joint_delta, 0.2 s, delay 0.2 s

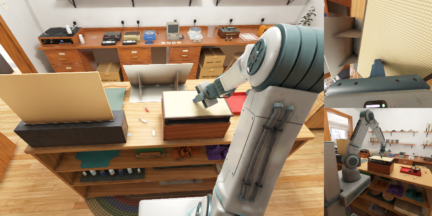R joints 23 20 9 118 57 26 -4, 586 -56 201, 52 28 -81, -70 -39 -59, 0. Torso joints 601. Base. Head -3 45. Camera 4 146 735, 71 -4 -71, -5 -100 0

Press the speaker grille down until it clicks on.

R506521510504519481474500 T499 B500500500
